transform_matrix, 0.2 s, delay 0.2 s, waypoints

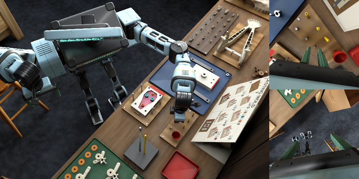R 380 -323 279, 0 0 -100, 0 -100 0, 110. L 658 226 64, -1 0 -100, 86 -52 -1, 24. Base. Camera 1021 -187 1201, -47 22 -85, 45 89 -1
right matrix: 1.000 0.000 0.001 0.380 0.000 -1.000 -0.001 -0.323 0.001 0.001 -1.000 0.279; gripper: 0.110
left matrix: 0.517 0.856 -0.008 0.658 0.856 -0.517 0.003 0.226 -0.002 -0.008 -1.000 0.064; gripper: 0.024
base: 0.000 0.000 0.000

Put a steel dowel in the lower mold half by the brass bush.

left matrix: 0.516 0.856 -0.007 0.661 0.856 -0.516 0.003 0.224 -0.001 -0.007 -1.000 0.038
